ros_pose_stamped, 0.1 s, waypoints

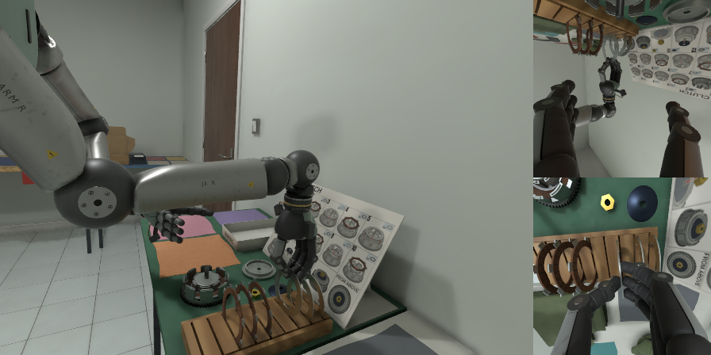R 620 -200 140, 0 0 -100, 100 1 0, 0, tips 0 -9 144, 23 6 147, 0 6 146, -23 7 146. L 457 35 191, 71 -70 -10, 70 71 0, 126, tips 0 76 145, 23 -74 146, 0 -74 147, -23 -74 147. Base. Camera 296 -658 458, 46 86 -19, 89 -46 7
right_pose: {position: {x: 0.6198, y: -0.1997, z: 0.1398}, orientation: {x: -0.705, y: -0.709, z: 0.000, w: 0.002}}
right_gripper: {position: 0.0000}
right_thumb: {thumb_x: 0.0000, thumb_y: -0.0091, thumb_z: 0.1442}
right_index: {index_x: 0.0230, index_y: 0.0057, index_z: 0.1465}
right_middle: {middle_x: 0.0000, middle_y: 0.0063, middle_z: 0.1462}
right_ring: {ring_x: -0.0230, ring_y: 0.0067, ring_z: 0.1463}
left_pose: {position: {x: 0.4571, y: 0.0350, z: 0.1909}, orientation: {x: 0.283, y: 0.686, z: -0.254, w: 0.621}}
left_gripper: {position: 0.1261}
left_thumb: {thumb_x: 0.0000, thumb_y: 0.0755, thumb_z: 0.1447}
left_index: {index_x: 0.0230, index_y: -0.0740, index_z: 0.1465}
left_middle: {middle_x: 0.0000, middle_y: -0.0741, middle_z: 0.1466}
left_ring: {ring_x: -0.0230, ring_y: -0.0740, ring_z: 0.1467}
base: {forward: 0.0000, left: 0.0000, turn_left: 0.000}

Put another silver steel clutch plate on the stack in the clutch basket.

right_pose: {position: {x: 0.6157, y: -0.1864, z: 0.1715}, orientation: {x: -0.707, y: -0.707, z: -0.002, w: 0.007}}
right_thumb: {thumb_x: 0.0000, thumb_y: -0.0002, thumb_z: 0.1400}
right_index: {index_x: 0.0230, index_y: 0.0002, index_z: 0.1444}
right_middle: {middle_x: 0.0000, middle_y: 0.0016, middle_z: 0.1443}
right_ring: {ring_x: -0.0230, ring_y: 0.0020, ring_z: 0.1443}
left_pose: {position: {x: 0.4569, y: 0.0341, z: 0.1908}, orientation: {x: 0.283, y: 0.689, z: -0.253, w: 0.618}}
left_thumb: {thumb_x: 0.0000, thumb_y: 0.0748, thumb_z: 0.1448}
left_index: {index_x: 0.0230, index_y: -0.0741, index_z: 0.1464}
left_middle: {middle_x: 0.0000, middle_y: -0.0736, middle_z: 0.1469}
left_ring: {ring_x: -0.0230, ring_y: -0.0739, ring_z: 0.1467}
base: {forward: -0.0002, left: -0.0003, turn_left: -0.001}
